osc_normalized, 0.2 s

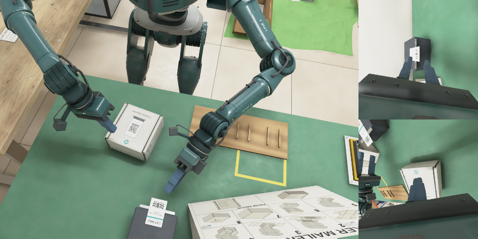R 556 -6 140, 6 42 -90, -13 -90 -43, 0. L 672 202 100, 79 -38 -48, -43 20 -88, 30. Base. Camera 849 246 829, -47 -9 -88, -23 97 3

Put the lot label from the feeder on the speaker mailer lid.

[0.000, 0.000, 0.000, 0.000, 0.000, 0.000, 1.00, 0.060, -0.029, -0.080, -0.072, -0.146, -0.015, 0.45, 0.000, 0.000, 0.000]
